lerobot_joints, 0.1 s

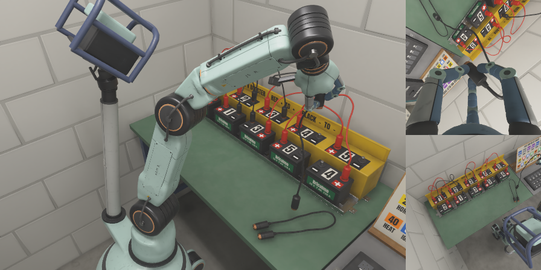R joints 66 4 49 48 107 -59, 357 -246 536, 55 17 -82, 79 22 58, 20, tips 0 -17 145, 17 7 145, -17 7 145. Torso joints 126. Base. Camera -265 -626 949, 45 65 -61, 80 -60 -5
{"j1.pos": 65.6, "j2.pos": 4.0, "j3.pos": 48.9, "j4.pos": 48.4, "j5.pos": 107.5, "j6.pos": -58.9, "grip.pos": 14, "thumb_x.pos": 0.0, "thumb_y.pos": -17.1, "thumb_z.pos": 145.0, "index_x.pos": 16.6, "index_y.pos": 7.0, "index_z.pos": 144.6, "middle_x.pos": -17.4, "middle_y.pos": 7.1, "middle_z.pos": 144.8, "t1.pos": 126.3, "forward.pos": 0.0, "left.pos": 0.0, "turn_left.pos": 0.0}

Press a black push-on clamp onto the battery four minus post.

{"j1.pos": 65.6, "j2.pos": 3.9, "j3.pos": 48.9, "j4.pos": 48.5, "j5.pos": 107.5, "j6.pos": -58.9, "grip.pos": 4, "thumb_x.pos": 0.0, "thumb_y.pos": -1.4, "thumb_z.pos": 136.4, "index_x.pos": -10.4, "index_y.pos": -2.0, "index_z.pos": 128.6, "middle_x.pos": 10.6, "middle_y.pos": -3.9, "middle_z.pos": 126.8, "t1.pos": 126.3, "forward.pos": 0.1, "left.pos": 0.1, "turn_left.pos": 0.0}
